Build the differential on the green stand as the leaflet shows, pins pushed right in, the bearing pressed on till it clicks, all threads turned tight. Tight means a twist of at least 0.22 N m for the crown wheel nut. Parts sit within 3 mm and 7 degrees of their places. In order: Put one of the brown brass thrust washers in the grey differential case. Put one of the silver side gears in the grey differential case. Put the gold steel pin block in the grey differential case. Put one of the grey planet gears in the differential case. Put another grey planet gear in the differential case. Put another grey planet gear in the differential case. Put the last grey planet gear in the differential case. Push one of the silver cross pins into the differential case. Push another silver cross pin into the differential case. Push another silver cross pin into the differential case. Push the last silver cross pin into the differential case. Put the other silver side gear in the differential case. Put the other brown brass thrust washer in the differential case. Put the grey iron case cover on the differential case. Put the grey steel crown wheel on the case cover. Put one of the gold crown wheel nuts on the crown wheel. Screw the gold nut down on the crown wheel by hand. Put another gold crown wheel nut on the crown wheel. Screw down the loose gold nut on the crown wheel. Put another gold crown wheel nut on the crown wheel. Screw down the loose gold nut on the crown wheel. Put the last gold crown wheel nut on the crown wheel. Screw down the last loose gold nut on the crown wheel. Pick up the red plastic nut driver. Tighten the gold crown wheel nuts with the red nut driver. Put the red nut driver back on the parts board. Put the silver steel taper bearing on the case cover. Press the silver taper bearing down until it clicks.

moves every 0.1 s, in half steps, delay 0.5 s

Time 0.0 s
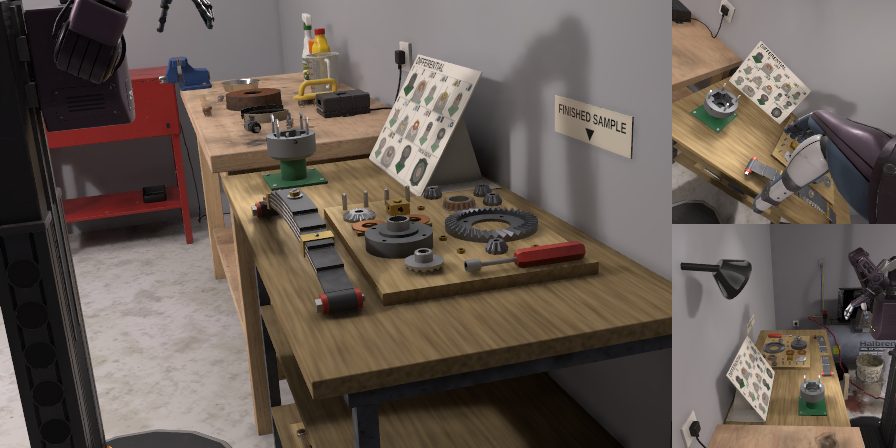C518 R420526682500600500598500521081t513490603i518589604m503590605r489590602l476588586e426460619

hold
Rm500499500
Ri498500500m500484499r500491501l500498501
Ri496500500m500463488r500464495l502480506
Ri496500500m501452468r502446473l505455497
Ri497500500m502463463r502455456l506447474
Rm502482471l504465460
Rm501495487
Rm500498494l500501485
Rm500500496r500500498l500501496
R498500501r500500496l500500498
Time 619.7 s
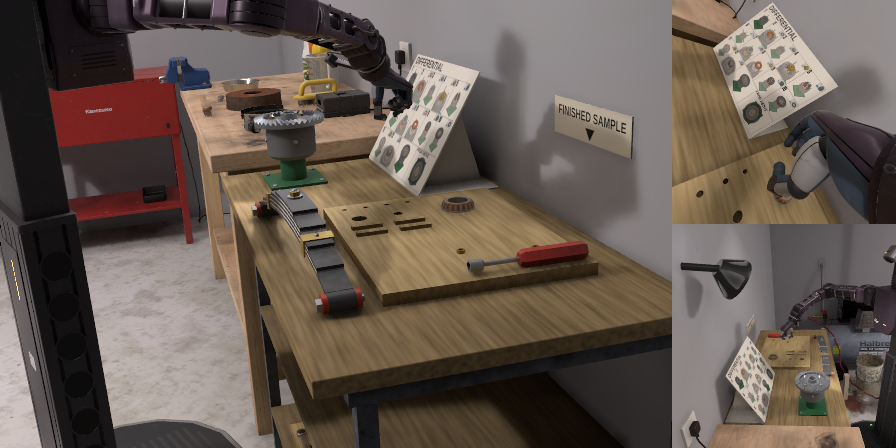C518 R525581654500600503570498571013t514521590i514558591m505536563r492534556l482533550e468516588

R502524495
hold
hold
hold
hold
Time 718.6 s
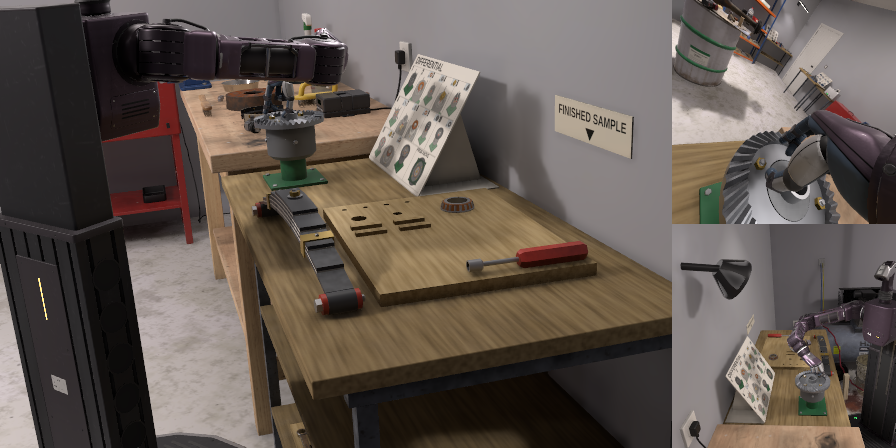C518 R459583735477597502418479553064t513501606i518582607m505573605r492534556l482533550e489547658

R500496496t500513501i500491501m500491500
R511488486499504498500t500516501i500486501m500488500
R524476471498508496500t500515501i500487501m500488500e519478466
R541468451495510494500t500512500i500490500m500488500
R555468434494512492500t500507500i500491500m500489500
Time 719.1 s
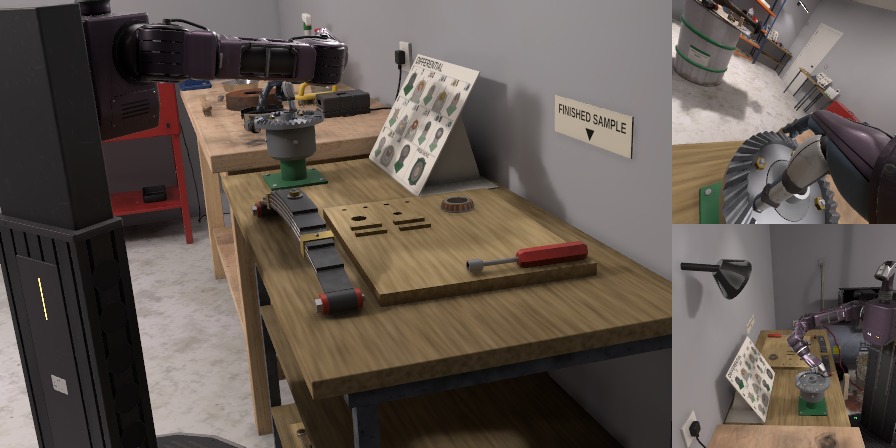C518 R459583735477597502418479553081t513490603i520589604m505590605r492534556l482533550e489547658

R565474422494516492500i500497500m500495500
R569484418493518490500i500497500m500495500
R571492417493518490500t500505500i500500499m500499500r500500499e518482412
R571496417493516490500t499500500r500500499e512480419
R571498417493516490500t500503500i500499500m500498500
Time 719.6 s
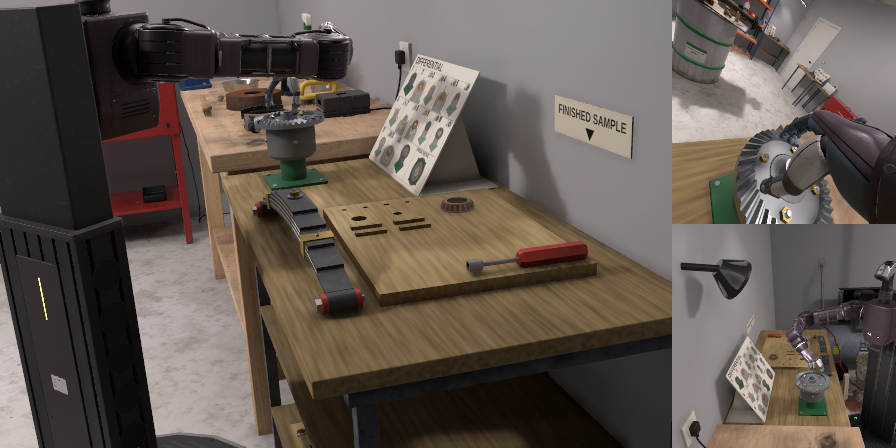C518 R466578728480598501420483558053t513508605i520573606m505574605r492534556l482533550e494542648

R571500417493518490500t500498500m500499500r500500501
R571500417493518490500r500500501
R571498417493518490500i500499500
R571498417493516490500
R572498419493516490500
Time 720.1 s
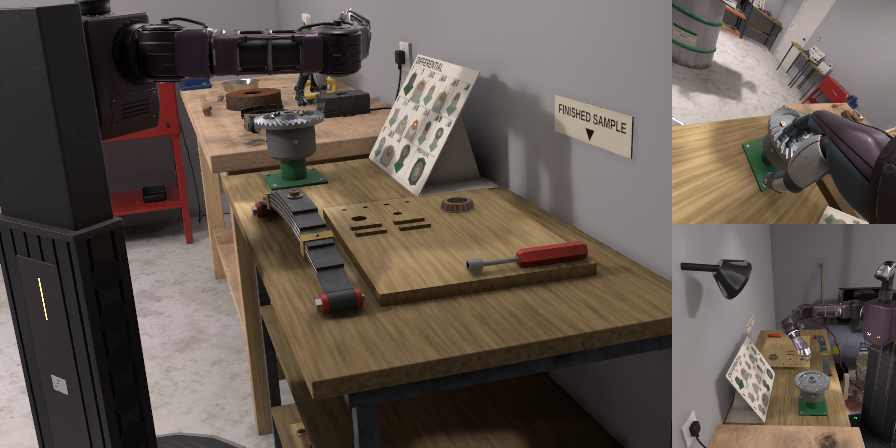C518 R485575706488599499429493570044t513512605i520569605m505569605r492534555l482533550e498538626

R574500418492518488500
R574500418492518488500
R571500417493518490500
R571498417493518490500
R571498417493518490500
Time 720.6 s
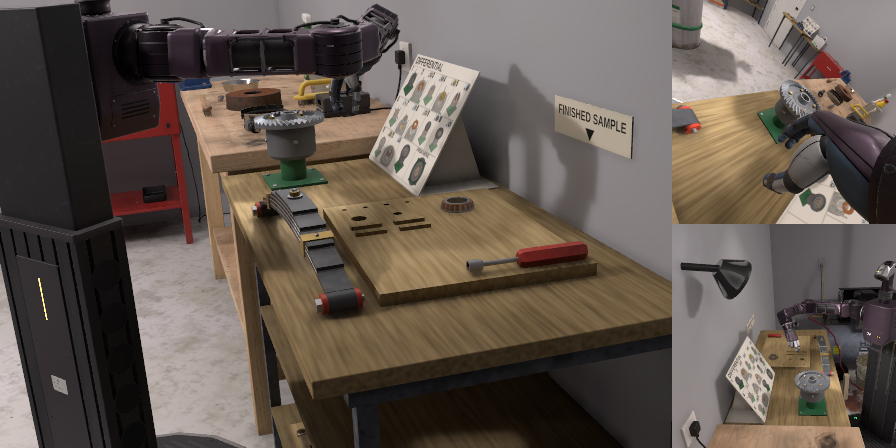C518 R504575685496600494441502581044t513511605i520568605m505568605r492534556l482533550e496536608

R572498419492518488500
R574500418492518488500
R572502419493516490500
R572512419493516490500e497480499
R567528423493516490500e500490504
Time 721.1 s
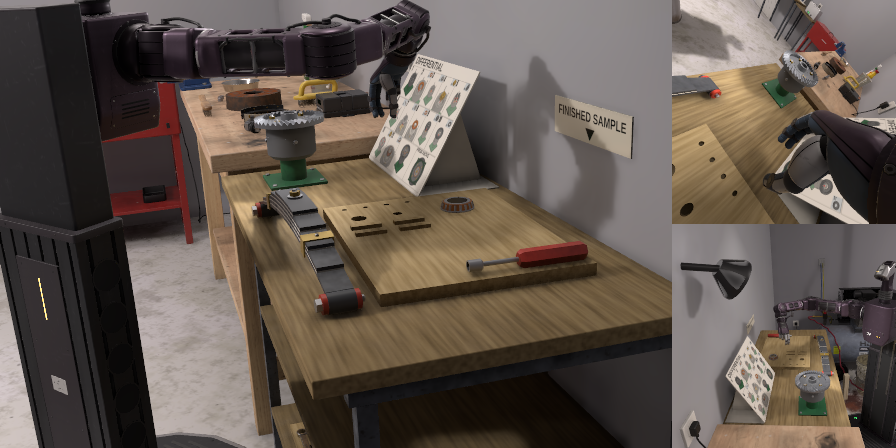C518 R524575663504599489456512589044t513511605i520568605m505568605r492534556l482533550e493535597

R556556437493514490500
R546578449494512492500
R536586460495510494500
R526580470497506495500
R516560481498504496500
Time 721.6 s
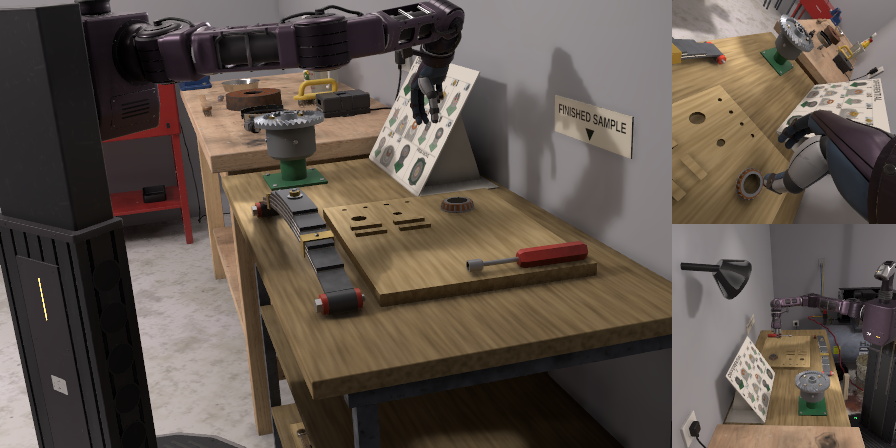C518 R544577641510598482471520594044t513511605i520568605m505568605r492534556l482533550e492530595

R508538489
R503516496499502498500
hold
hold
hold
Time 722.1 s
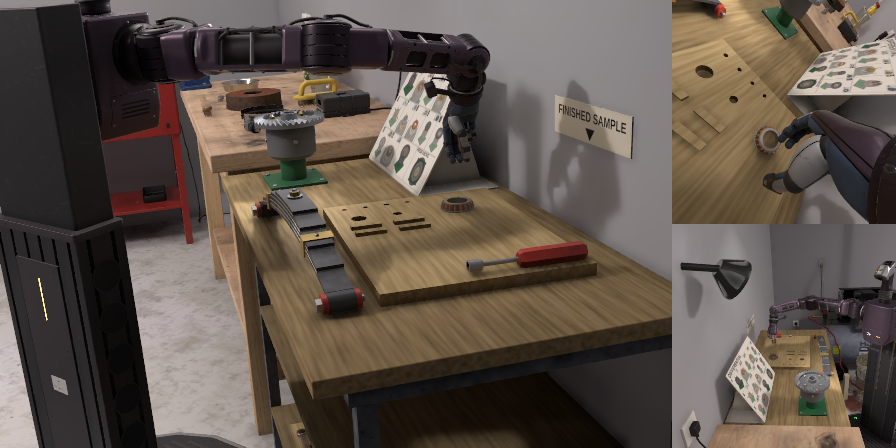C518 R554597629513597477480525595044t513511605i520568605m505568605r492534556l482533550e494536600

hold
B499499500
B495494500
B487485501
R497500495 B479475501
B471466501
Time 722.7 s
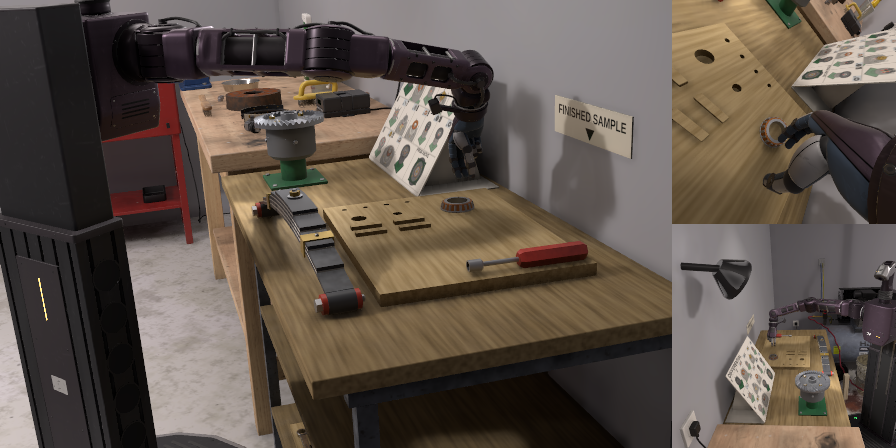C518 R555600629513596477482526595044t513511605i520568605m505568605r492534556l482533550e494537601

B465459501
B461453502
B458450502
B457449502
B456449502
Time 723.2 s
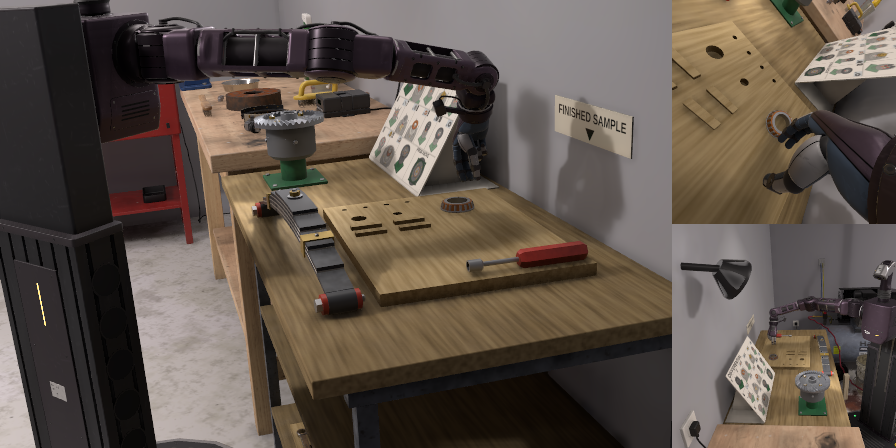C518 R557600620513596476482526595044t513511605i520568605m505568605r492534556l482533550e496537594

B458450502
B462455501
B468462501
B474469501
B481478501
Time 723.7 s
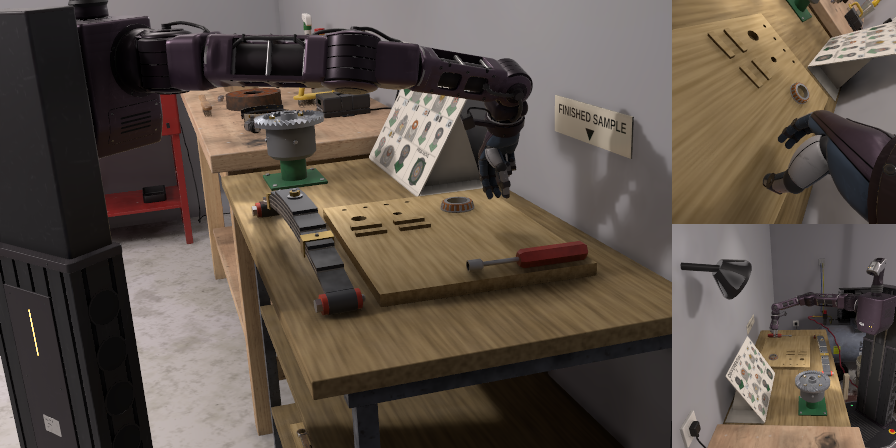C518 R566600586513596477481526595044t513511605i520568605m505568605r492534556l482533550e505537558

R496498506 B489487500
hold
hold
hold
hold
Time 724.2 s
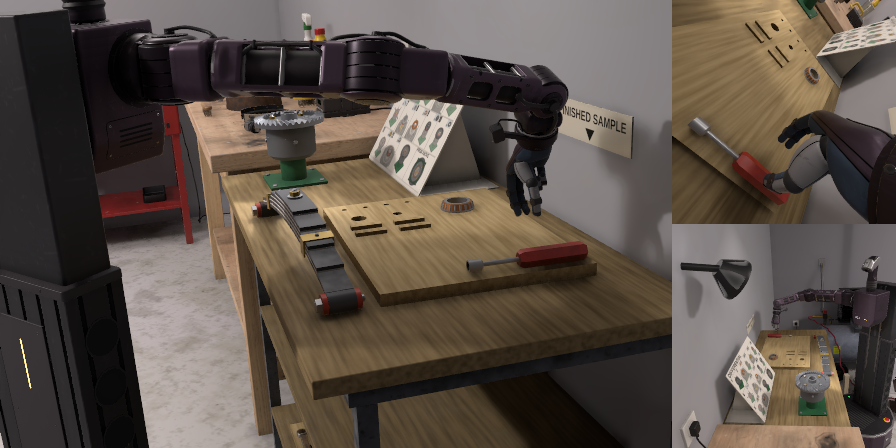C518 R572600562514596477481525595044t513511605i520568605m505568605r492534556l482533550e511537534

hold
hold
hold
hold
hold
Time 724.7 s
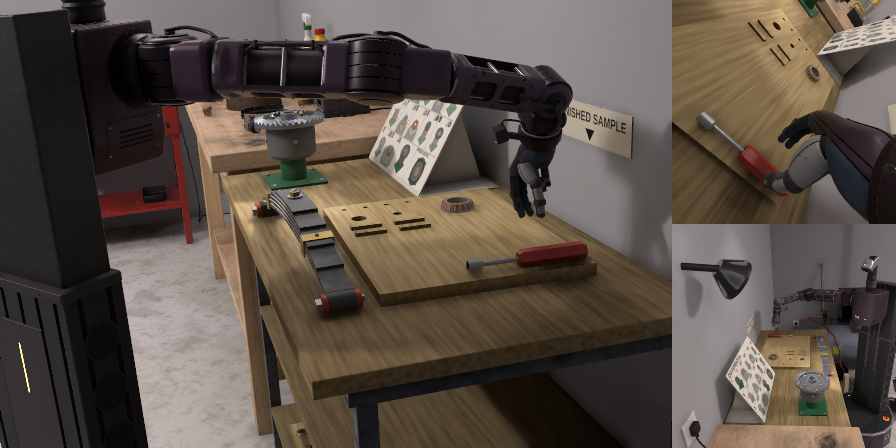C518 R572600562514596477481526595044t513511605i520568605m505568605r492534556l482533550e511537533

hold
R501518497
R505538497
R509554496
R509558496499502498500
R505548497
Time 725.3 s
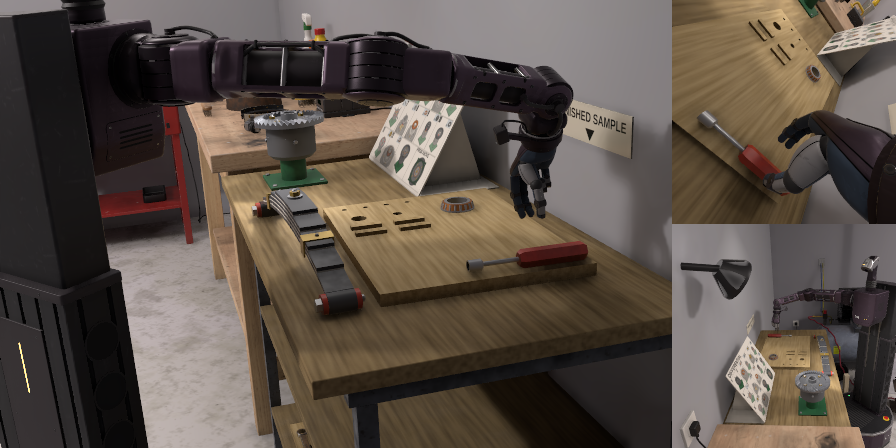C518 R572600561514596477481526595044t513511605i520568605m505568605r492534556l482533550e511537533

R500534500
R498524501
R496522500
R496512500
hold
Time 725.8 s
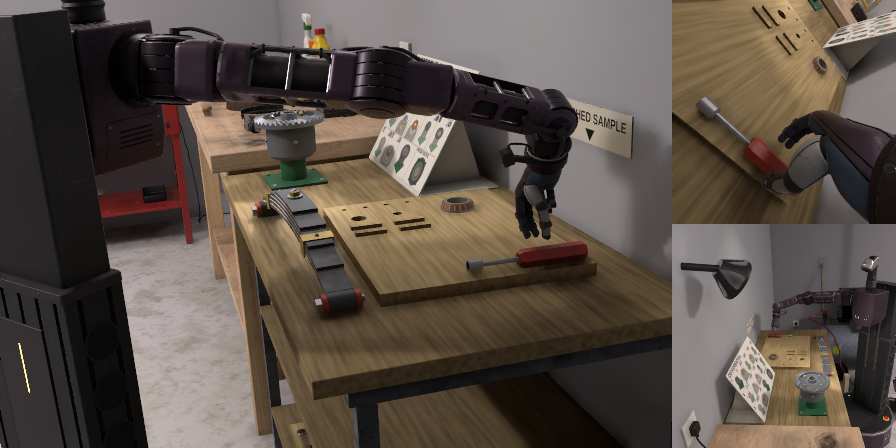C518 R574612560514596476481526595044t513511605i520568605m505568605r492534556l482533550e513545542

R494498501
Rt500505500i500495500m500495500
hold
Rt500505500i500495500m500495500
Rt500504500i500495500m500495500
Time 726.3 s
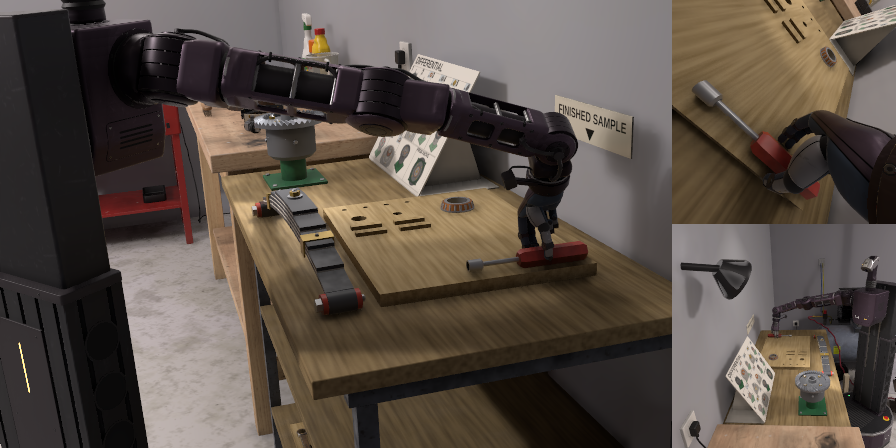C518 R575618560514596476482526595044t513511605i520568605m505568605r492534556l482533550e512550547

Rt500504500i500495500m500495500
Rt500504500i500495500m500495500
Rt500504500i500494500m500495500
Rt500505500i500494500m500495500
Rt500503499i500498499m500498499
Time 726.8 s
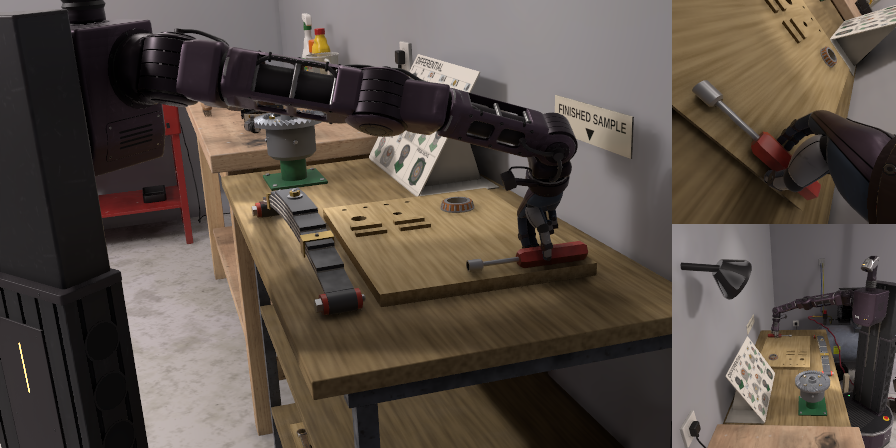C518 R574618560514596476482526595034t513516605i520563605m505563605r492534556l482533550e512550546

Rt501511497i499497498m500496498r500500498l501500499
Rt501518495i499494498m500494497l501500498
Rt501519495i499492498m500492497r500500497
R496494500i499491498l501500498
R496484500i499490498m500491497r500500498l501500498
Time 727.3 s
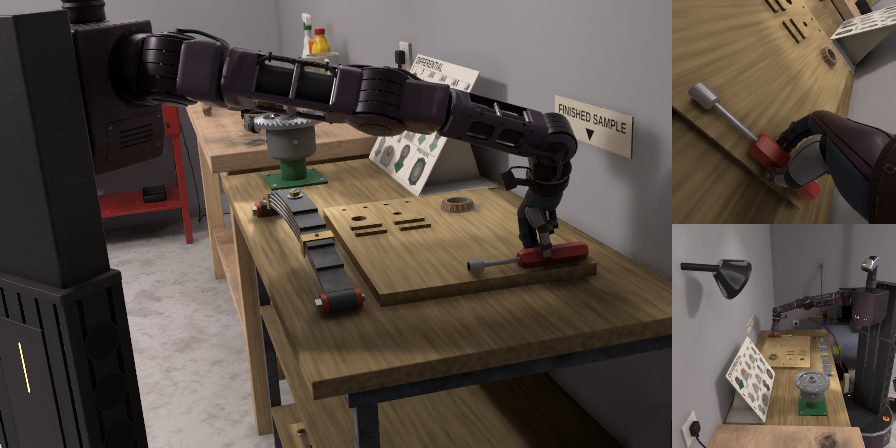C518 R574618560514596476482526595026t513518605i520556606m505557606r492534556l482533550e512550546

R496470500r500500498
R496460500r500500498l500500498
R494454501
R495448503t502518495i499491497r500500498l500500498
R496444502
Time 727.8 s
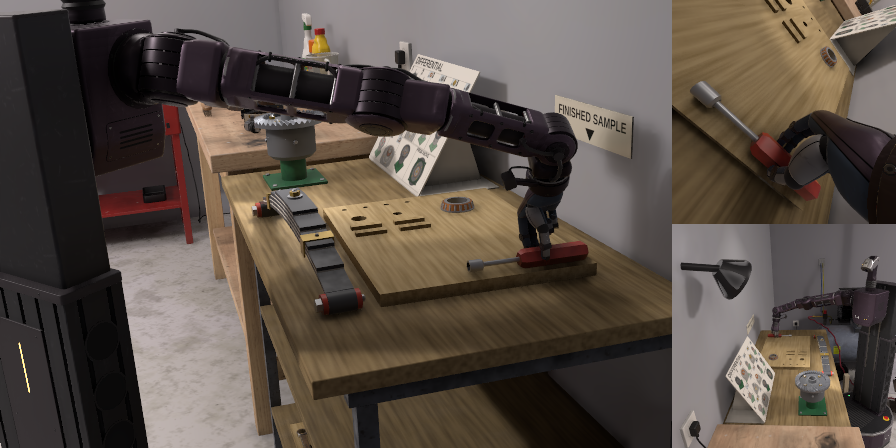C518 R575618560514596476482526595024t513521604i520557605m505557605r492534553l483533548e512550546

R496450502
R496460500r500501498l500501499
R496476500
hold
R496498502
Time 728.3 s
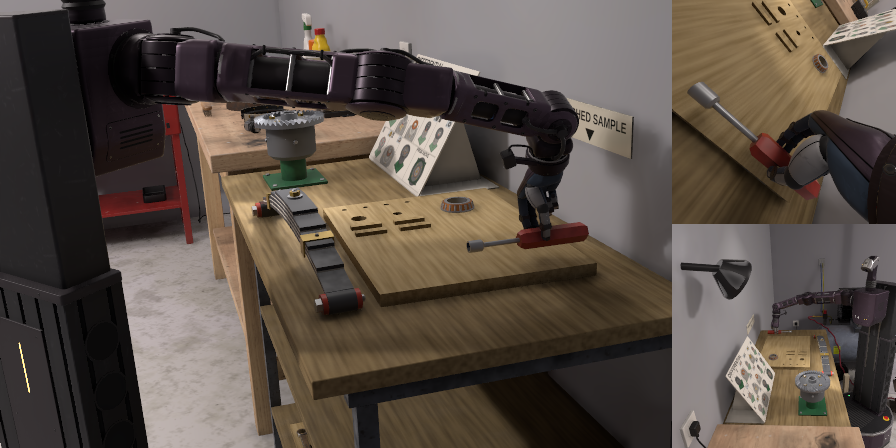C518 R574607560514596476482526595023t513520604i520556605m505557605r492533550l482533545e512541538

hold
Rr499501499l500501499
hold
hold
hold
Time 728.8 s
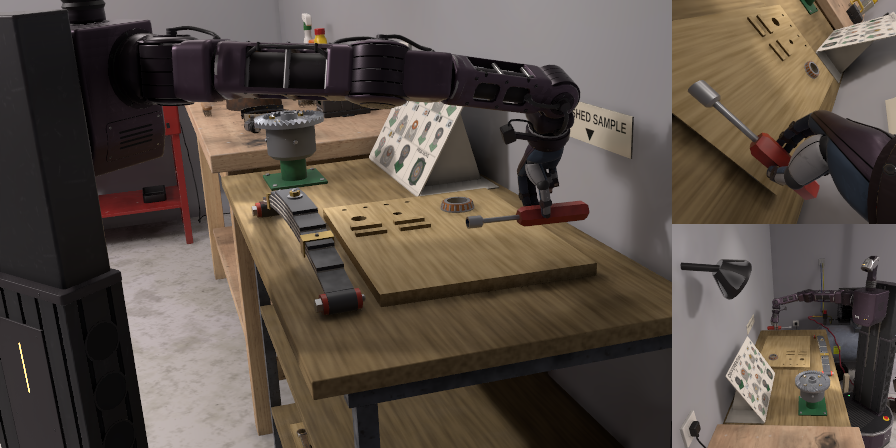C518 R574600560514596476482526595023t513520604i520556605m505557605r492534548l482534544e512538536

hold
R495498504502498499500
R494496510503496496500
R490496516505494491500
R487494524507490488500
R483488535512486483500
R480478545518482478500
R473464555523478474500
R467448560527476469500
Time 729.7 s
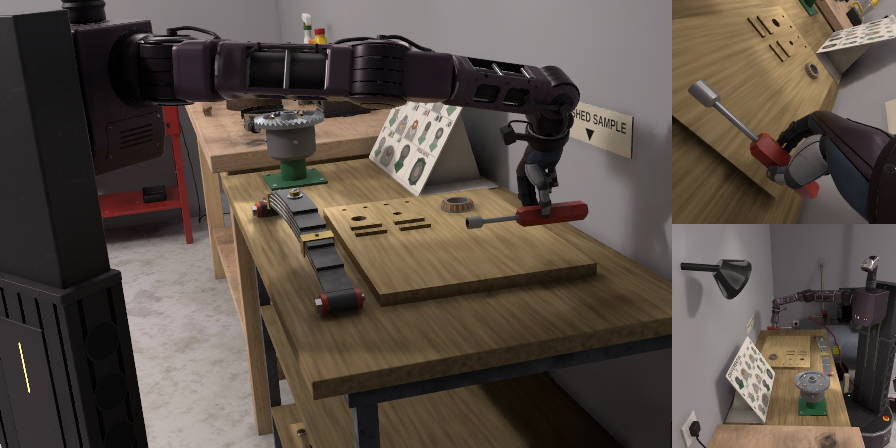C518 R574600561516596478480525595023t513520604i520556605m505557605r491535547l482535543e511538534

R456428565534472468500
R445406566537470467500
R436394562538470468500
R430390553538472473500
R430398543534476479500
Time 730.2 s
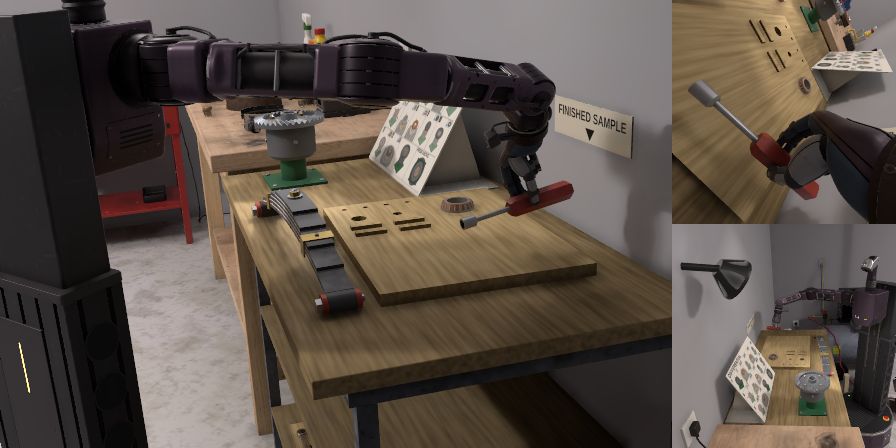C518 R570595573536593495470516594023t513520604i520556605m505557605r491535547l482535543e507536521

R436414533528482484500
R449436522521486488500
R467462514513492494500
R484482508505496497500
hold
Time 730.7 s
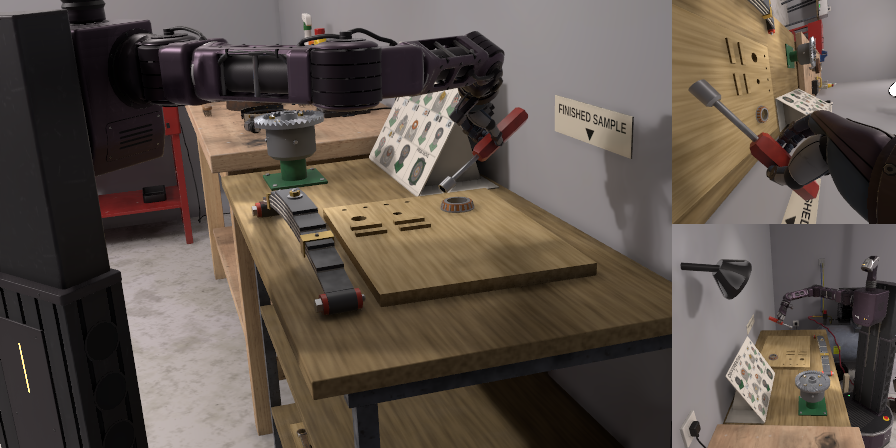C518 R556570589556576534449498586023t513520604i520556605m505557605r491535547l482535543e498534508

hold
hold
Rt503518495r500501499
hold
hold
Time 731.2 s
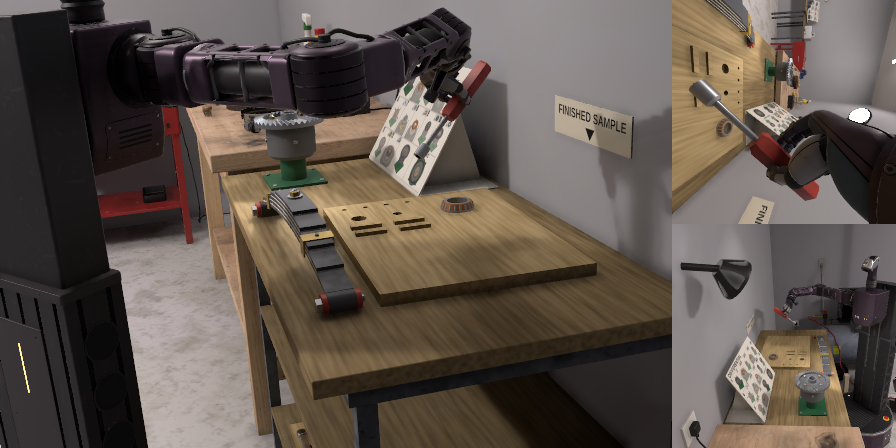C518 R547558594558566548442492581023t513520604i520556605m505557605r491535547l482535543e495534504

R499500503
hold
hold
R496498502t500518495
hold
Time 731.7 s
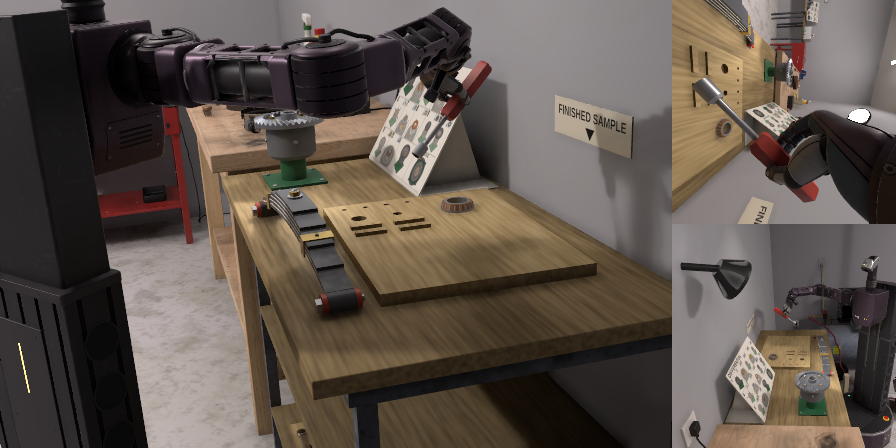C518 R547558594558566548442491581023t515520604i520556605m505556605r491536547l482535543e495534504

R498496501
R498484501e500486500
R498470501e500472500
R496466502e500466500
R496476502e500476500
Rt499518495
hold
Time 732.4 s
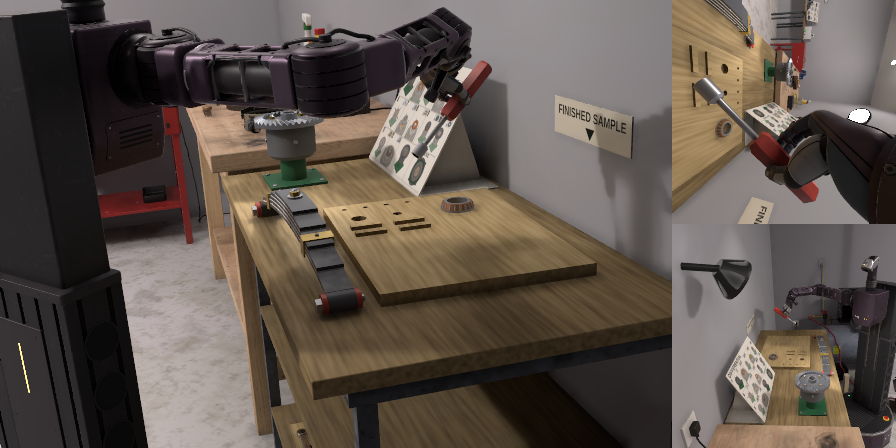C518 R547557594557566548442491581023t515520604i520556605m505556605r491536547l482535543e495533504

hold
hold
hold
B501502500
B503507500
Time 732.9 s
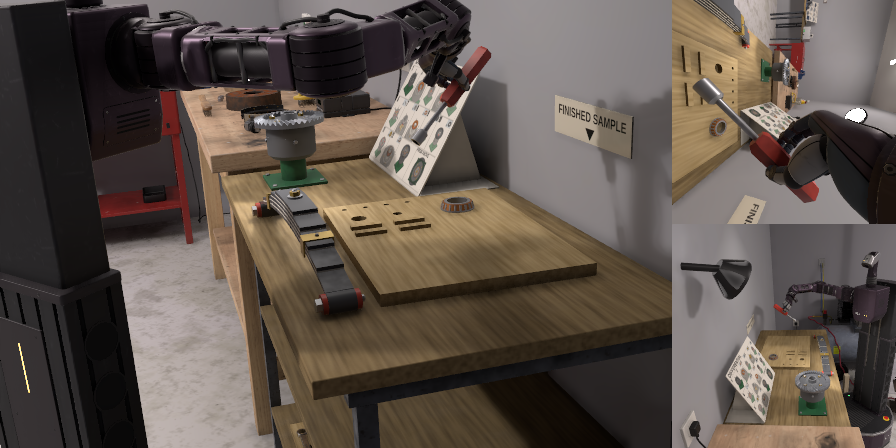C518 R547552594557566548442491581023t514520604i520556605m505556605r491536547l482535543e495528504

B507515500
B511524501
B514532501
B517540501
B520547501
B523553501
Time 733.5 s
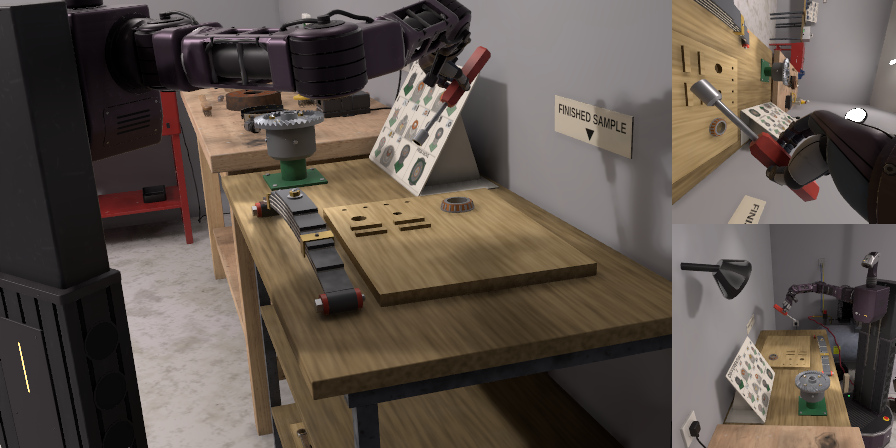C518 R547552594557566548442491581023t514520604i520556605m505556605r491536547l482535543e495528505

B525558501
B527562501
B528564502
B529566502
B529568502
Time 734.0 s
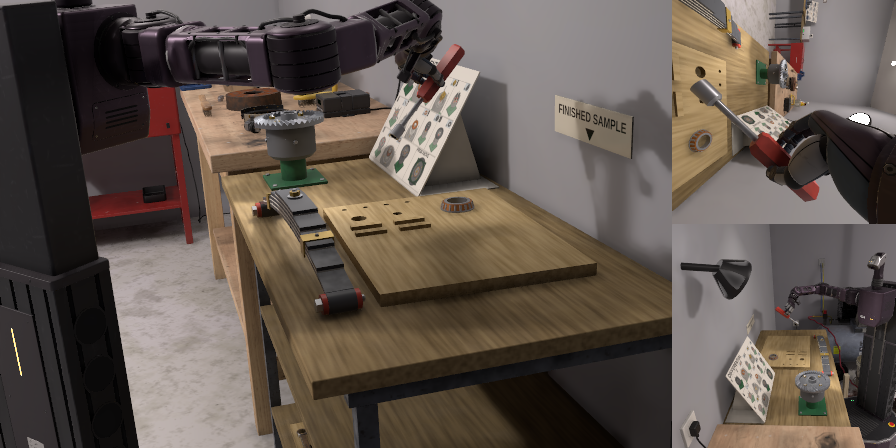C518 R535552614557566549442491581023t514520604i520556605m505556605r491536547l482535543e482528527

B529567501
B528565501
B527561501
B525558502
B523554501
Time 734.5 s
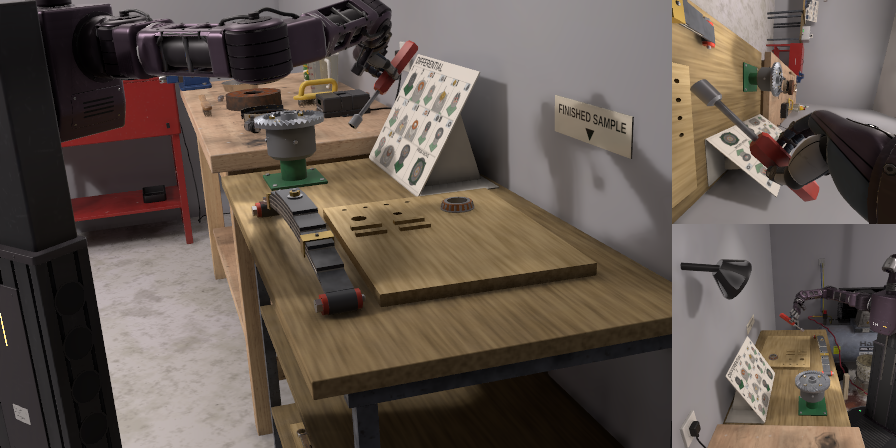C518 R519552643557566549441491580023t514520604i520556605m505556605r491536547l482535543e468528553

B521548501
B518540501
B515533501
B511525501
B507517500
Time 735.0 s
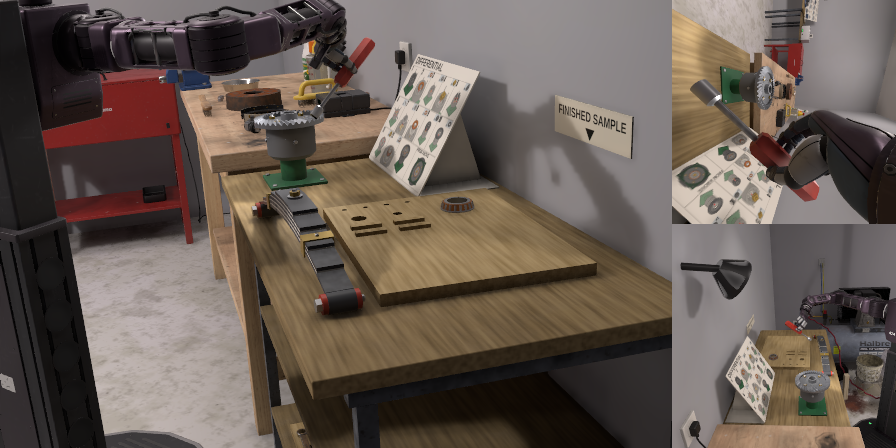C518 R499552677557566549441491580023t514520604i520556605m505556605r491536547l482535543e447528589

hold
hold
hold
hold
hold
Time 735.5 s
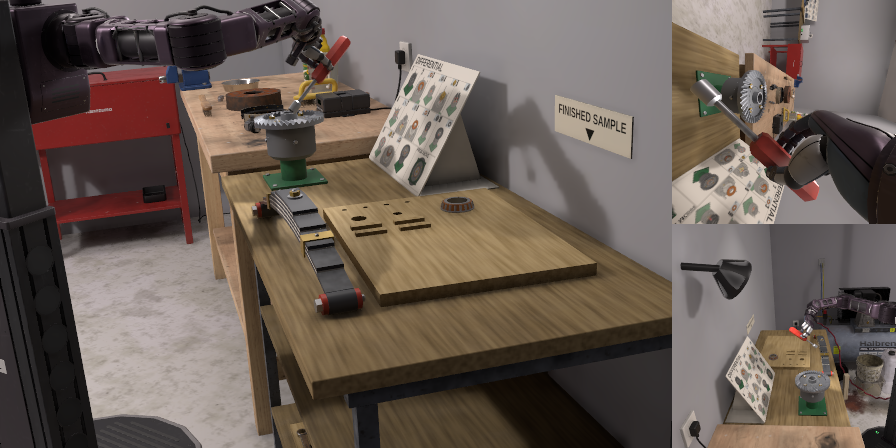C518 R489552695557566549441492580023t514520604i520556605m505556605r491536547l482535543e438528604

hold
hold
hold
hold
B499497492
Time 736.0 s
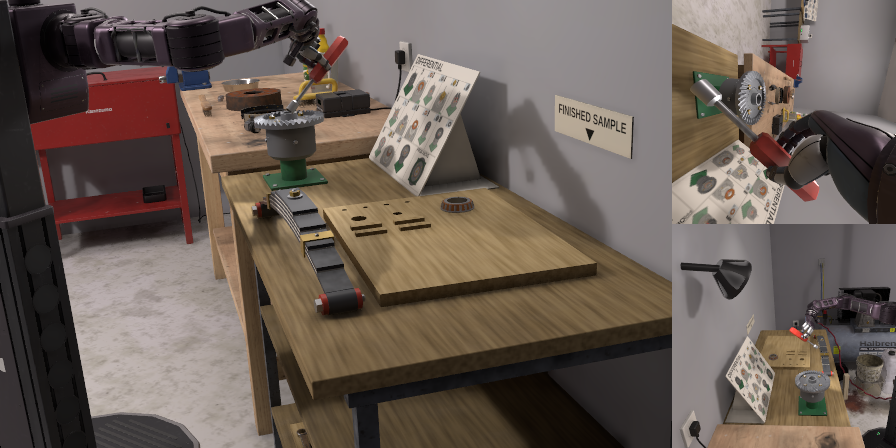C518 R488552694557566549441491580023t514520604i520556605m505556605r491536547l482535543e438528604

B496490475
B493483456
B492479445
B492479445
B493483455
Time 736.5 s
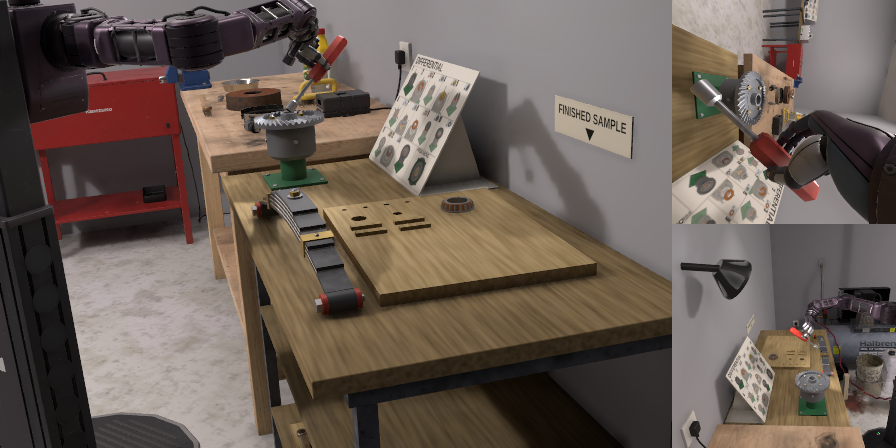C518 R488552695557566549441491580023t514520604i520556605m505556605r491536547l482535543e438528604

Ri499492498m499493497 B496490472
hold
hold
hold
hold
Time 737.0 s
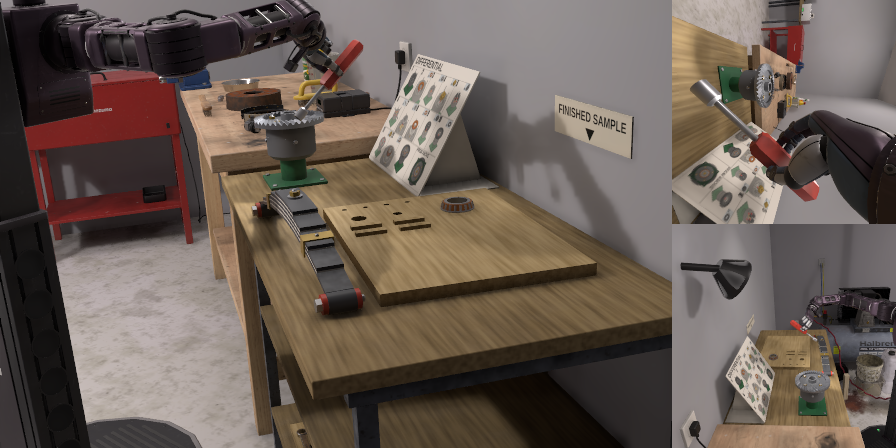C518 R496552664563566541453491588023t513520604i520556605m505556605r491536547l482535543e432528583

hold
hold
hold
hold
R491486513503498496500
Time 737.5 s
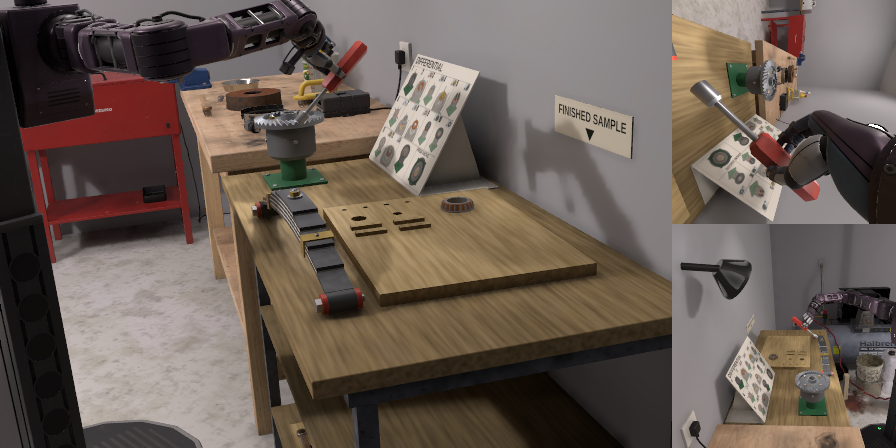C518 R496552656565566537457492590023t513520604i520556605m505556605r491536547l482535543e430528576

R484474527505494493500
R472464549510488489500
R464466568515482484500
R455478586519476480500
R451492597522474476500
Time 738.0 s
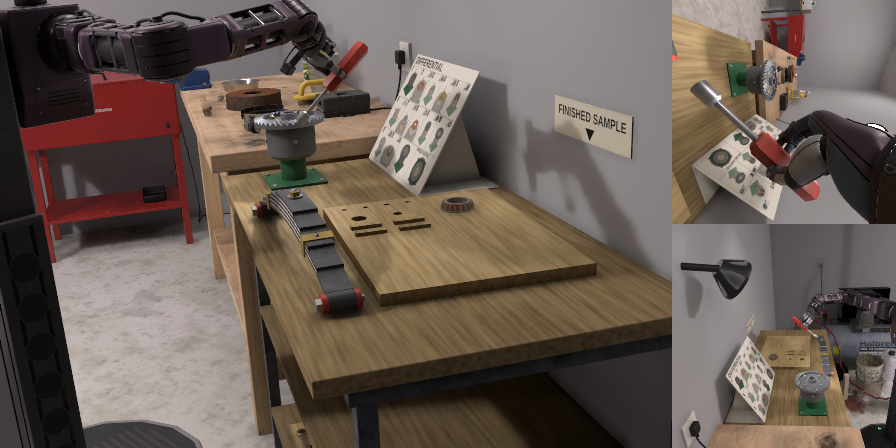C518 R497552655565566537457491590023t513520604i520556605m505556605r491536547l482535543e430528576

R449500602524472475500
R451502597524474475500
R464502573516482481500
R478500542508490489500
R483500526505492493500
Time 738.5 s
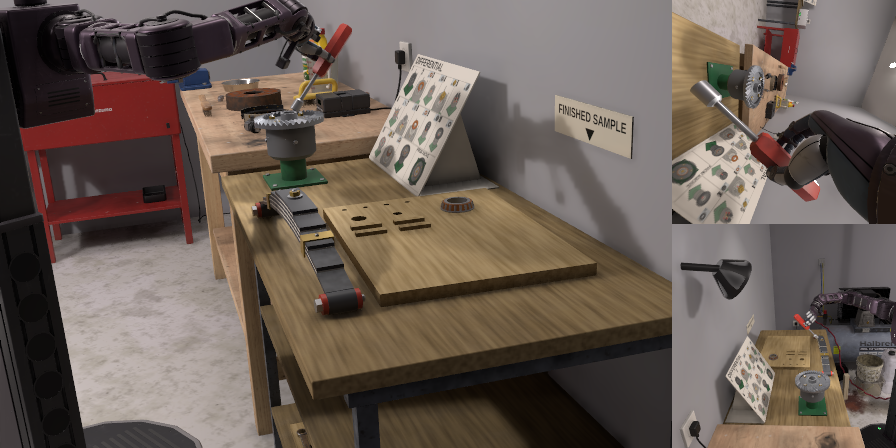C518 R490545669566554552445488583023t513520604i520556605m505556605r491536547l482535543e432528578

R486498522506494495500
R485498525505492493500
R486500527505492493500
R486500527505492493500
R486500527506494495500
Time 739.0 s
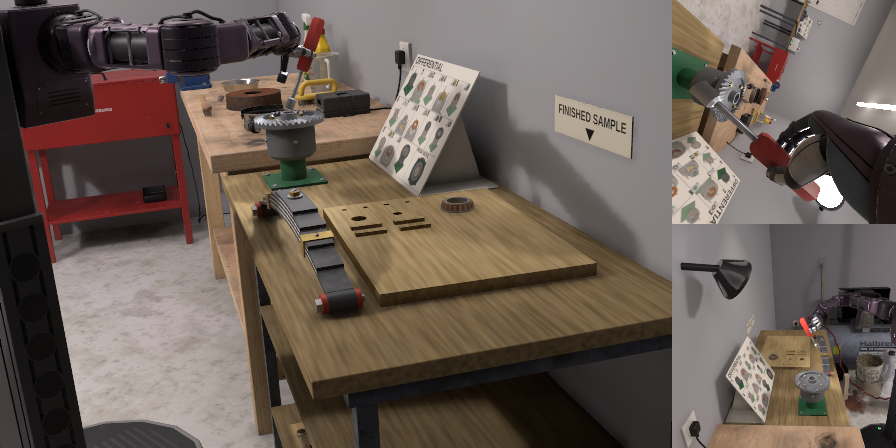C518 R480545690563533571429487569023t513520604i520556605m505556605r491536547l482535543e440528585

R479500539509490491500
R466502567516482483500
R454504593523474478500e533586564
R452506603524474475500e529604584
R456512597522476476500e517606587
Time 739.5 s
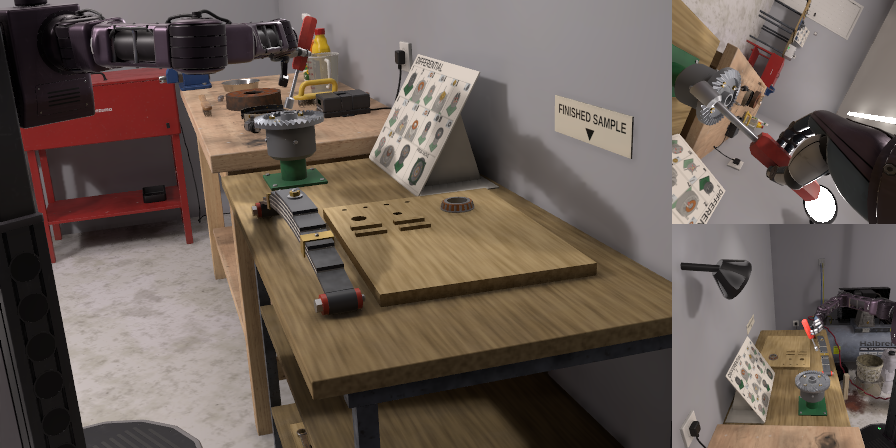C518 R477545697559525576424488564023t513520604i520556605m505556605r491536547l482535543e443529589

R459526586521478479500e504604587
R466536567516482483500t499518494m500493498e491592573
R476534543510488489500e485570552
R484524523505494493500e486546531
R494510510
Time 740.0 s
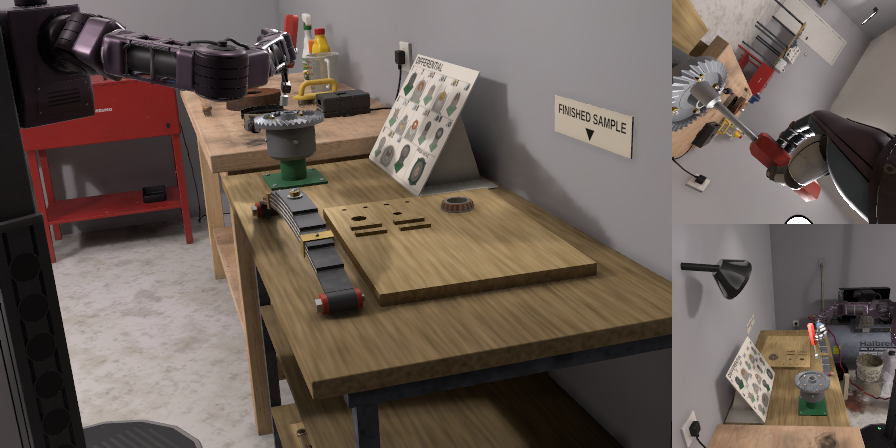C518 R467545717547504588412493547023t513520604i520556605m505556605r491536547l482535543e449549606

hold
Rt502518495
hold
hold
hold
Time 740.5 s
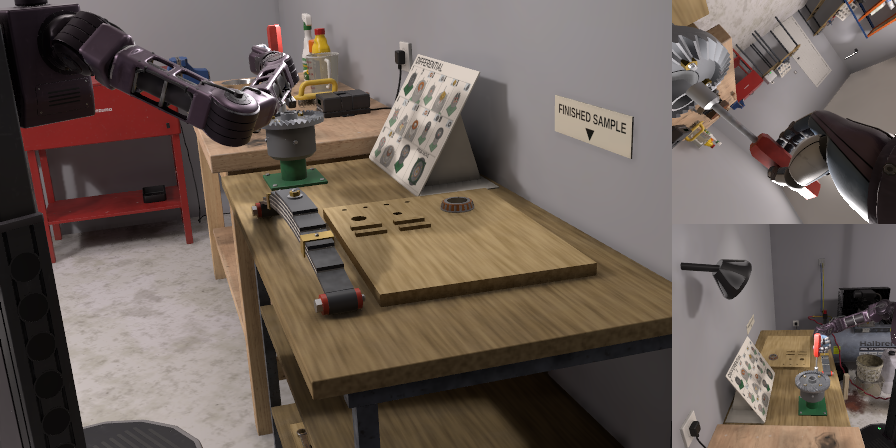C518 R461552730536489593407498536023t512521604i520556605m505557605r491536547l482535543e447565619

R496498500
hold
R497498499
R497498499
hold
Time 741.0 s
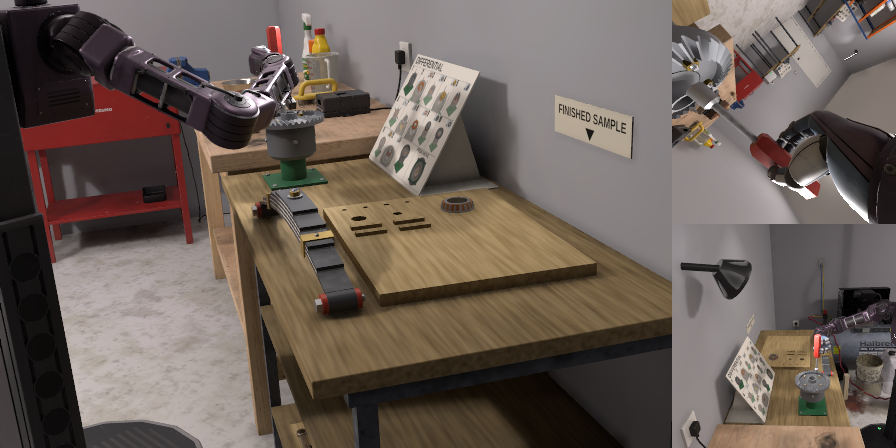C518 R461552730536490593407498536023t512521604i520556605m505557605r491536547l482535543e447565619

hold
Rt503518495i498491498m500492497
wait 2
R492500502501498502500
R486502502502496504500
R481504502e490516503
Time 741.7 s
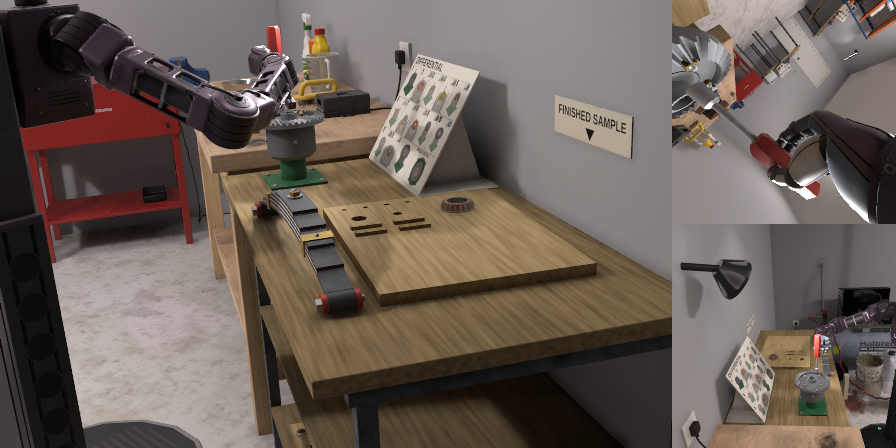C518 R461552729536490593407498536023t512521604i520556605m505557605r491536547l482535543e447565618

R483502502501498502500e490516503
R489500501501498502500e495510503
Re498504501
hold
hold
